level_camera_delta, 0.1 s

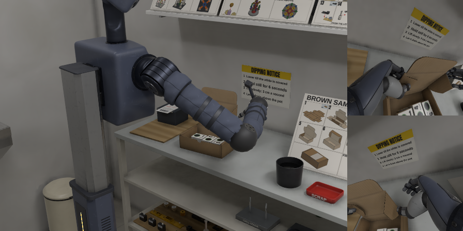R 280 712 1847, -50 57 65, 82 7 57, 44, tips 15 17 125, 21 76 126, 4 76 125, -12 76 122, -28 79 109. L 110 732 1991, 63 49 -61, -61 -17 -77, 2, tips 16 -37 123, 23 -53 125, 5 -55 124, -12 -55 121, -28 -54 109. Base. Camera 878, -2 36 93, 100 4 0

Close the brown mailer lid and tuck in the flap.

R502452493509487469499t500500500i500500500m500499500r500499500l500500500 L500500500500500500498t502477490i497516492m500506496r500501500l501500500 B500500500
